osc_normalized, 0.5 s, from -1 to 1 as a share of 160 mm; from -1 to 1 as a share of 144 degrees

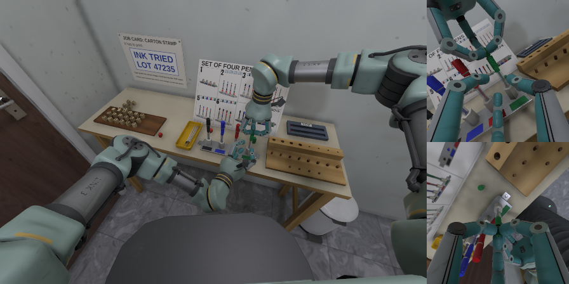R 549 -178 137, 0 0 -100, -98 18 0, 6, tips 0 -10 132, 10 6 132, -10 6 132. L 515 -148 84, 82 -57 0, -57 -82 0, 36, tips 0 26 147, 22 -13 147, -22 -13 146. Base. Camera 106 -5 594, 66 -3 -75, -5 -100 0

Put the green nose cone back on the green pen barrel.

[-0.005, 0.000, 0.003, 0.001, 0.000, -0.429, 1.00, 0.000, 0.000, 0.000, 0.000, 0.000, 0.000, 0.000, 0.000, 0.000, 0.000, 0.000, 0.000, 0.000, 0.000, 0.000, 0.50, 0.000, 0.000, 0.000, 0.000, 0.000, 0.000, 0.000, 0.000, 0.000, 0.000, 0.000, 0.000]
